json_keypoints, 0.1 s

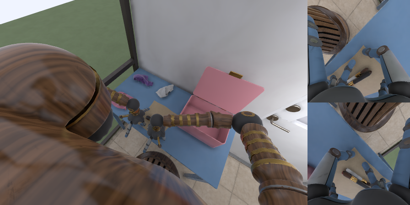R 296 165 820, 0 0 -100, 0 100 0, 38, tips 0 -29 179, 146 0 157, 0 29 179, -146 0 157. L 299 346 819, 0 0 -100, 0 100 0, 37, tips 0 28 179, 144 0 160, 0 -29 178, -144 0 160. Base. Head 35 58. Camera 91 44 1684, 43 30 -85, 57 -82 0
{"right": {"points": [296.0, 165.1, 940.2, 295.6, 135.9, 820.2, 295.6, 194.0, 820.1], "thumb": [0.0, -29.0, 178.9], "index": [146.2, 0.0, 157.3], "middle": [0.0, 28.7, 179.0], "ring": [-146.2, 0.0, 157.3]}, "left": {"points": [299.9, 345.6, 939.0, 299.5, 374.5, 819.0, 299.4, 317.1, 819.0], "thumb": [0.0, 28.4, 178.7], "index": [143.7, 0.0, 159.7], "middle": [-0.2, -28.6, 178.4], "ring": [-143.6, 0.1, 159.8]}, "base": [0.0, 0.0, 0.000], "head": [0.612, 1.012]}

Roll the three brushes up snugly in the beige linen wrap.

{"right": {"points": [295.8, 165.6, 931.7, 295.5, 136.7, 811.7, 295.5, 194.8, 811.8], "thumb": [0.0, -28.9, 178.8], "index": [145.6, 0.0, 157.3], "middle": [0.0, 28.5, 179.2], "ring": [-145.6, 0.0, 157.3]}, "left": {"points": [299.5, 345.7, 931.2, 299.1, 374.7, 811.3, 299.0, 317.0, 811.2], "thumb": [0.0, 28.6, 178.7], "index": [146.4, 0.0, 157.1], "middle": [-0.2, -29.0, 178.6], "ring": [-146.7, 0.1, 156.7]}, "base": [0.0, -0.1, 0.000], "head": [0.611, 1.012]}
